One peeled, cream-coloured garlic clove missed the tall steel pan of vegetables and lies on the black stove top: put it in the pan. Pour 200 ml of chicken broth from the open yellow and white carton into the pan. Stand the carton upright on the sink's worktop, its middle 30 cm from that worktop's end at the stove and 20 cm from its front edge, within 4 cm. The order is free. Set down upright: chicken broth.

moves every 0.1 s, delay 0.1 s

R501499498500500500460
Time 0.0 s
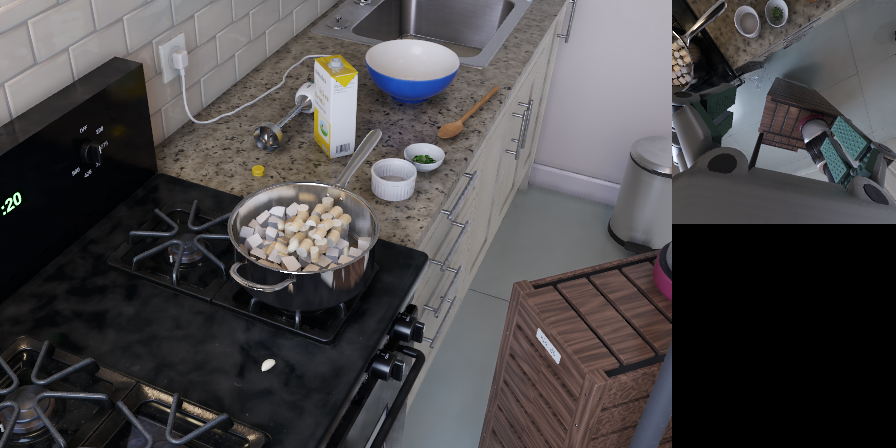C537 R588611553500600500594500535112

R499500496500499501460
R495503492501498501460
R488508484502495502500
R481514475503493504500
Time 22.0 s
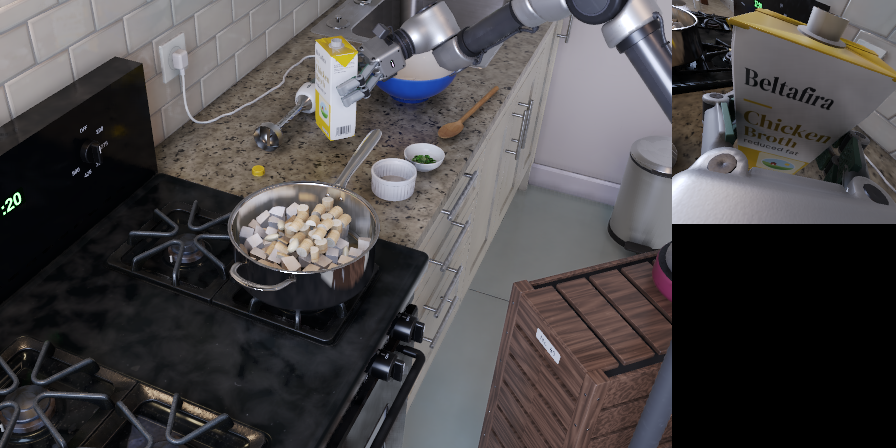C537 R501684611416538461458500591085

hold
R501492497501500501500
R500487494503500502500
R498478488506501503500
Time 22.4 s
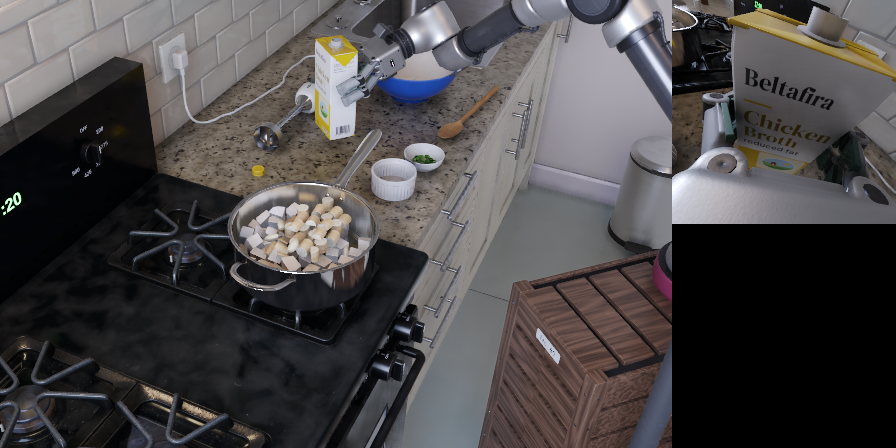C537 R500682610416538462458498591085

R497471483508501503500
R496461476511501505500
R495456472513501506500
R493456466514502506500
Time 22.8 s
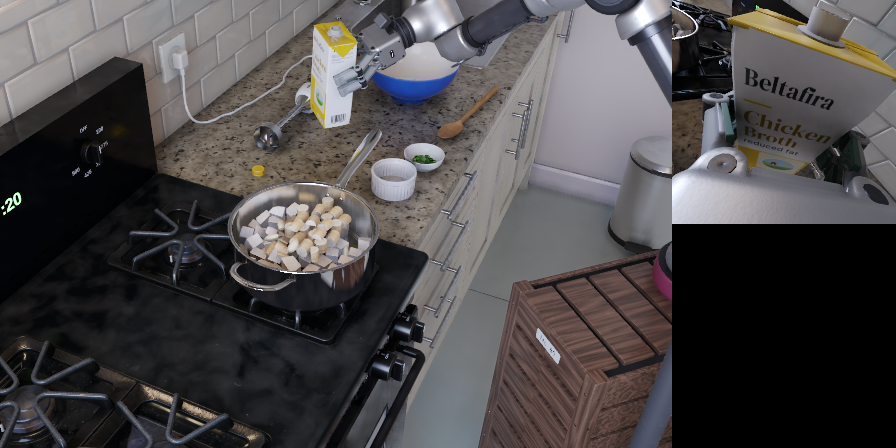C537 R498670602413537468460483590085

R492461461514502506500
R490470455513501506500
R489478451513501505500
R488487447513501505500
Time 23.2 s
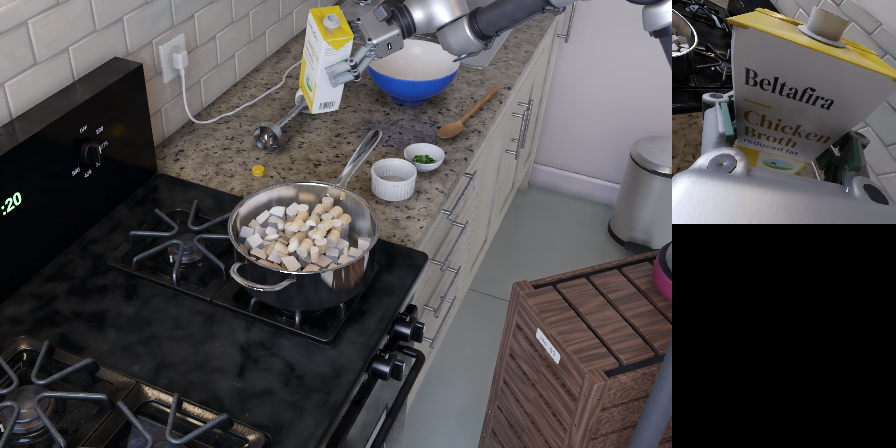C537 R494658585409536477464463586086

R488492444512501505500
R488495442512501505500
R488495441512501505500
R488495441512501505500
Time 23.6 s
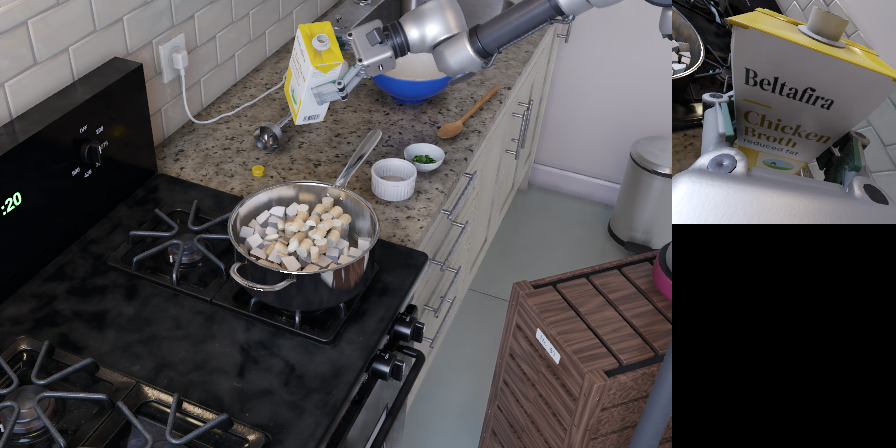C537 R489656563407532485469447579086

R487496442512501505500
R487495444512501506500
R488495446513501505500
R490497454513501505500
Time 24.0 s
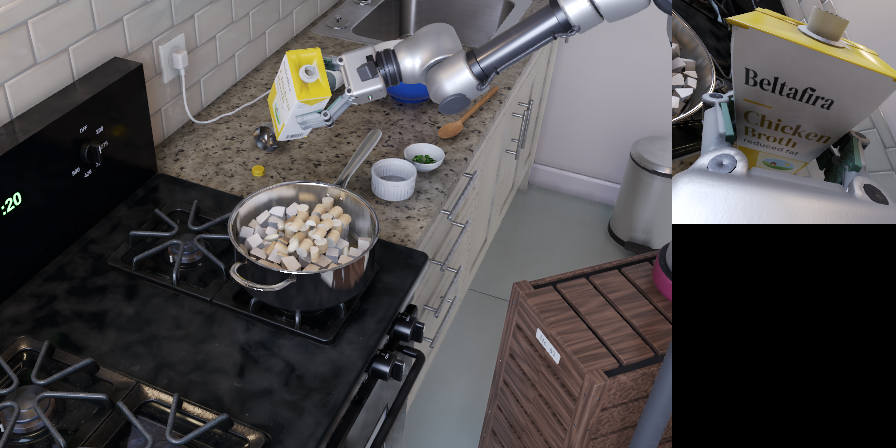C537 R483656541404527492475432569086

R492499463513501505500
R494501477513500505500
R496502487514500505500
R498502497514500505500
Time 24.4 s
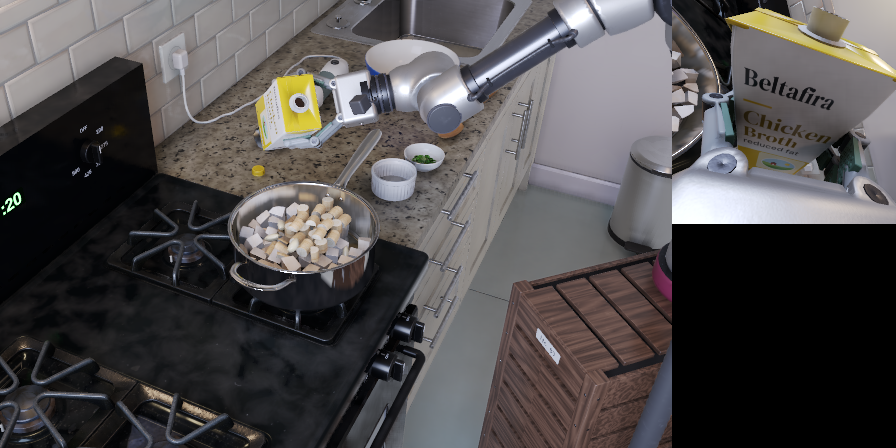C537 R480657530403522497480419556086

R500503502513500505500
R500503504511500504500
R500502504509500504500
R500500502507500503500
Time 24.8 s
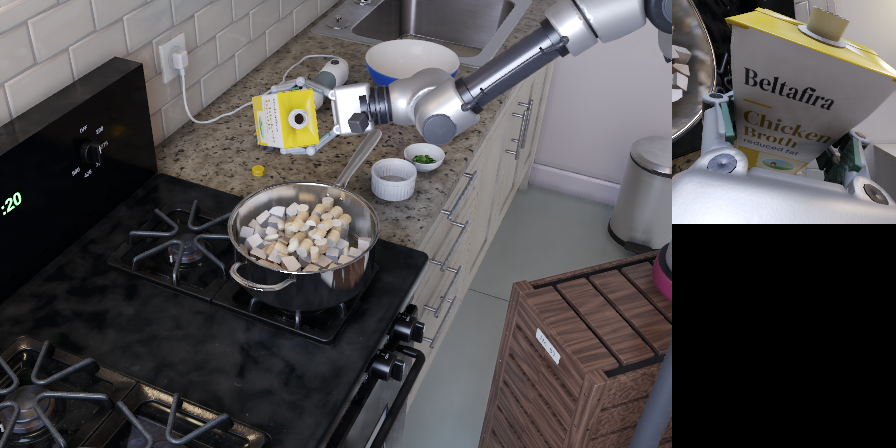C537 R479659531402517500484411544086

R502499501505500502500
hold
hold
hold
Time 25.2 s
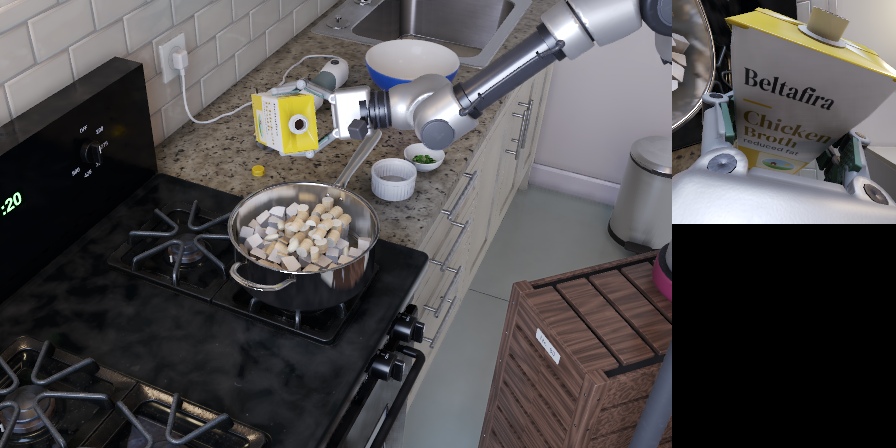C537 R479660532401515501486409539086

hold
hold
hold
hold
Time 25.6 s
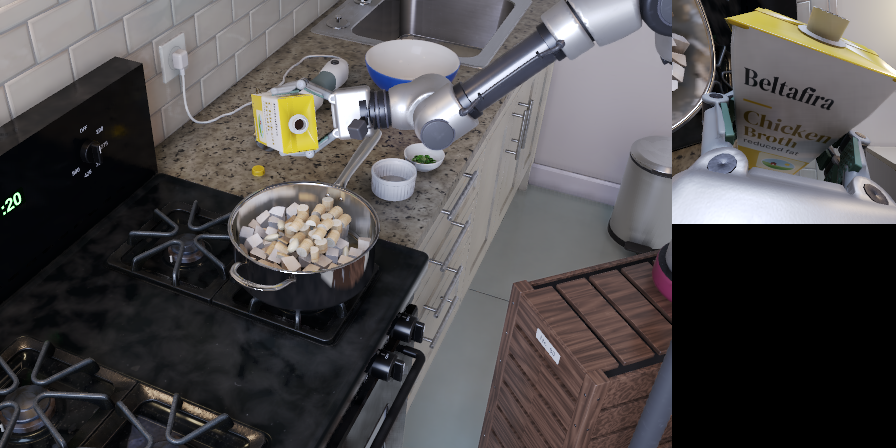C537 R479660532401515501486409539086

hold
R501499500505500502500
R501502501508500503500
R501505502511500504500
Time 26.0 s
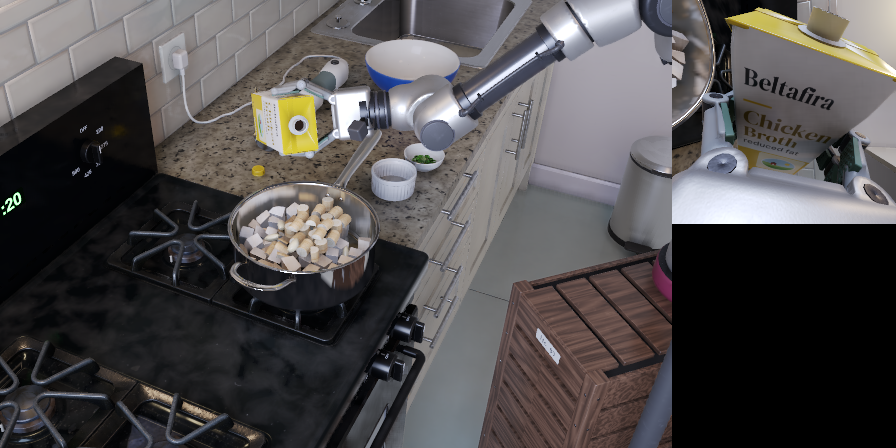C537 R479661532401513501488407534086

R501506502512500504500
R501507501513500505500
R501506500512500504500
R501505500510500504500
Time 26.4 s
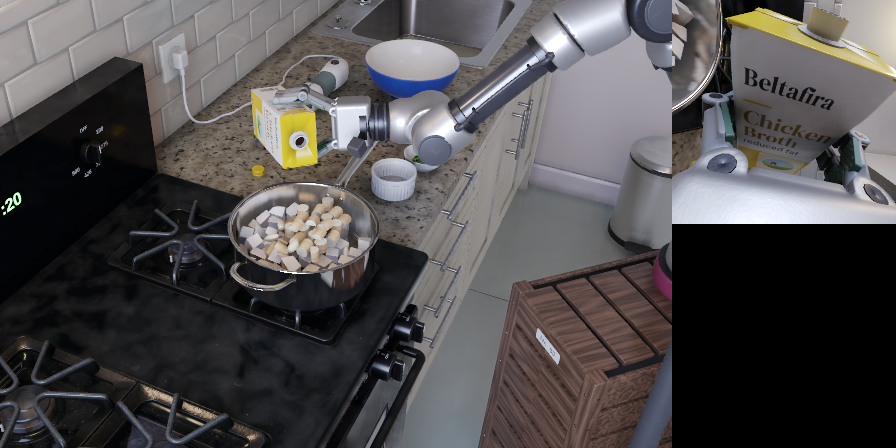C537 R479664533400508503493402520086

R501502500508500503500
R501500500505500502500
R501498499504500502500
R502498499504500502500
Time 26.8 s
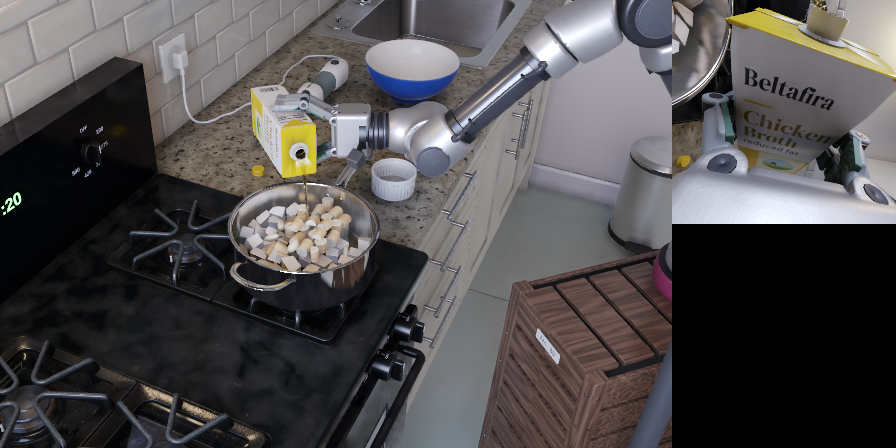C537 R479666533400504504496401510086

R502498499504500502500
R502497499503500501500
R501497499503500501500
R501497499504500501500
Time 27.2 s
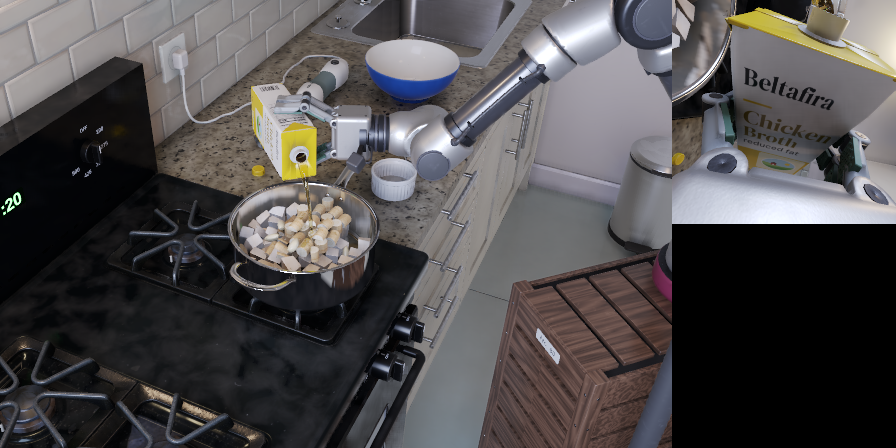C537 R479666533400502504498400506086

R501498499504500502500
R502497499504500502500
R502497499503500502500
R502497499503500501500
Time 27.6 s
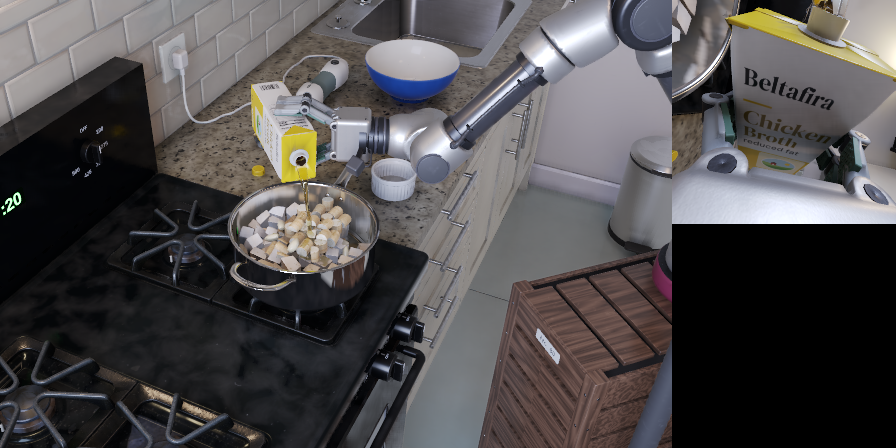C537 R479666533400500504500400501086

R501497499503500501500
hold
R501497499501500501500
hold
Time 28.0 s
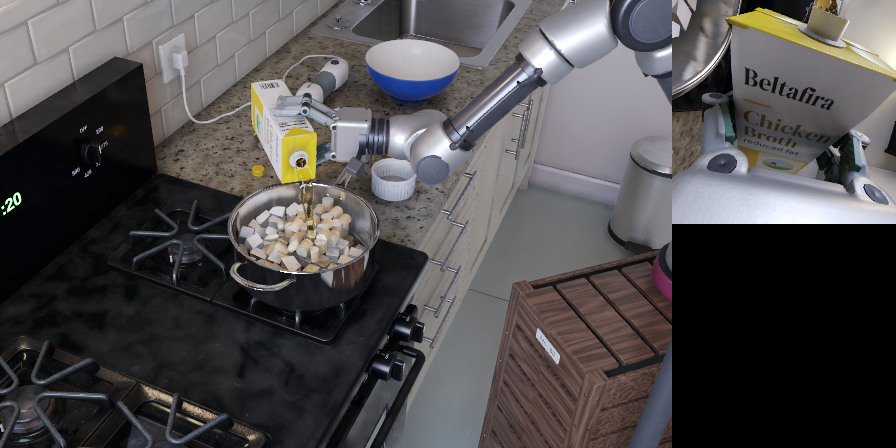C537 R479666533400499504500400498086

hold
R502497500
hold
hold
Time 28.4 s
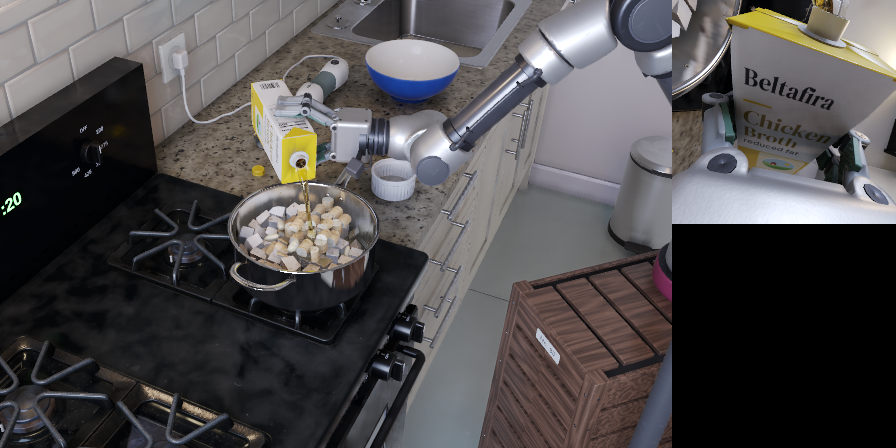C537 R479667533400499504501400498086

R502497500
hold
hold
hold
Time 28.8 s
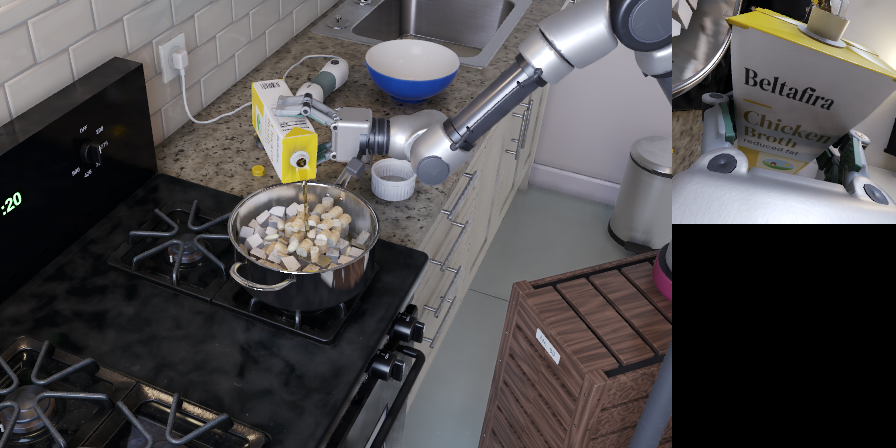C537 R479667533400499504501400498086

hold
hold
hold
hold
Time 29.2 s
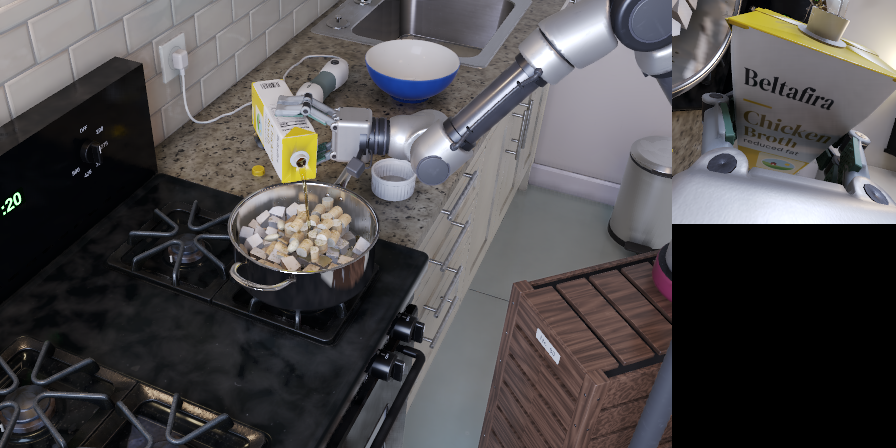C537 R479667533400499504501400498086

hold
hold
hold
hold
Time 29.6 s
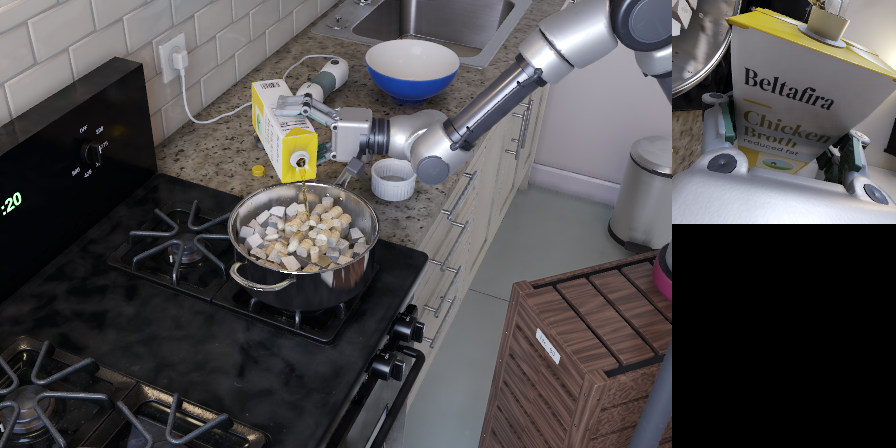C537 R479666533400499504501400498086

hold
hold
hold
R502497499
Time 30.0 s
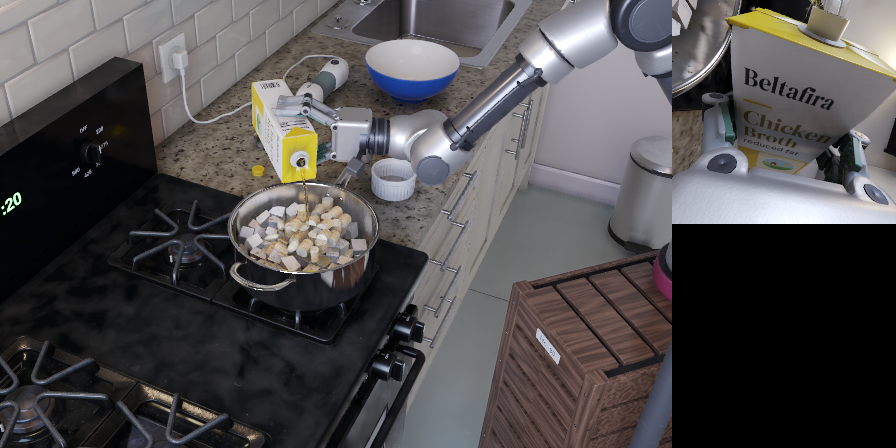C537 R479666533400499504501400498086

R502497498
hold
hold
R501497499498500500500
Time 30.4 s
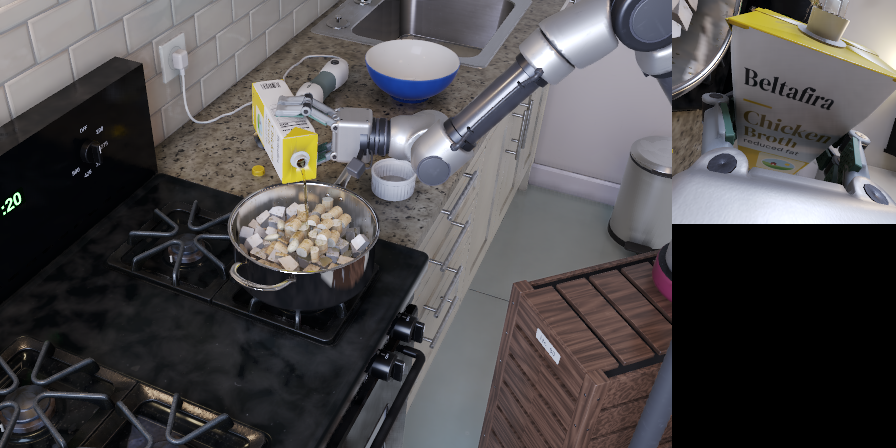C537 R479666533400499504501400498086

R501496499496500499500
R501494499491500497500
R502493499488500496500
R502490499484500495500
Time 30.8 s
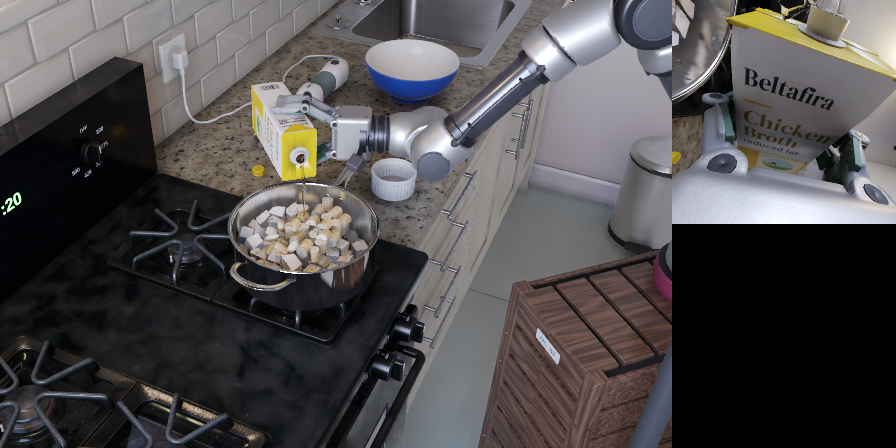C537 R479665533400504504497400509086

R502488498482500494500
R502484497481500493500
R503483496481500493500
R504483494481500494500
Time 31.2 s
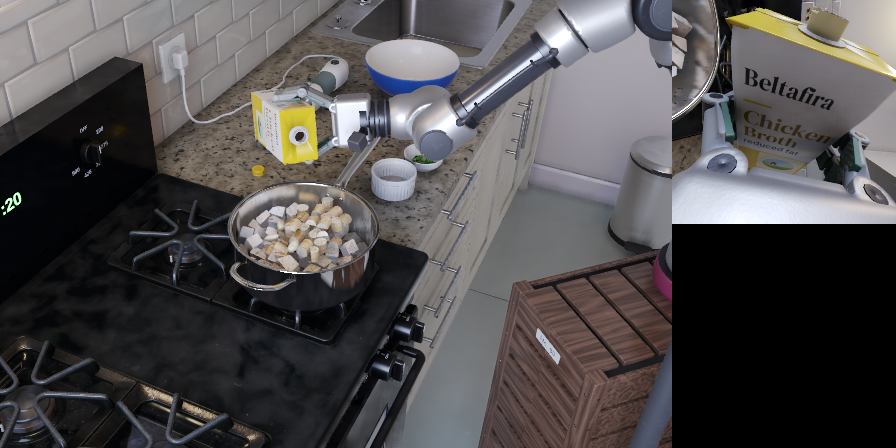C537 R479661532401514501487407535086

R504485494482500494500
R506486496482500494500
R508488502483500494500
R513490514484500495500
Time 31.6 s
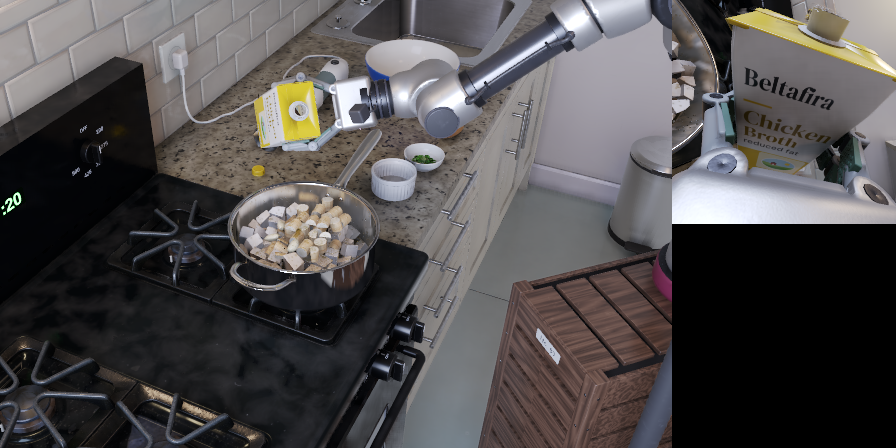C537 R481657531403524496479421558086

R517493526486499496500
R522496539487499496500
R526497547488499496500
R528499552489499496500
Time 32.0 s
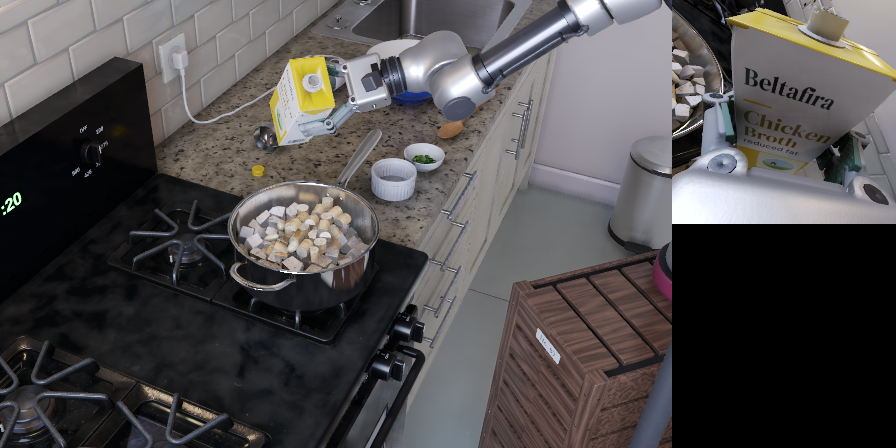C537 R488656545405529490473436572086

R528499553489499497500
R527500553489499496500
R528500553489499496500
R528500552489498496500
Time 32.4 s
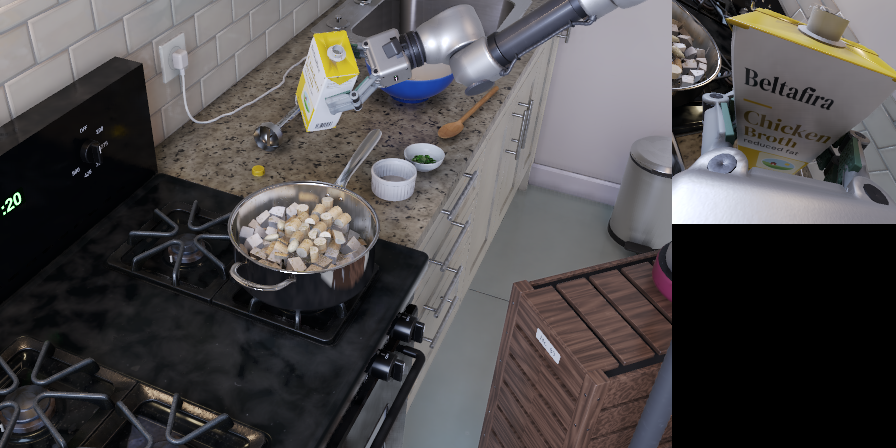C537 R498656563407533485469448579085

R527502551489498496500
R525509550488499496500
R524516548488499496500
R523524545487499496500
